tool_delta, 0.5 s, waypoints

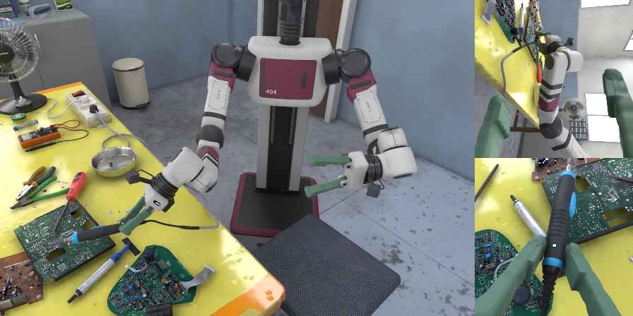R -273 608 585, -70 63 -34, -26 23 94, 19. L 173 493 626, -99 11 -9, -9 -98 -20, 100. Camera 703, 0 57 82, 100 1 0

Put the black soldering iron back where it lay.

R499502512497503500481 L500500500500500500500
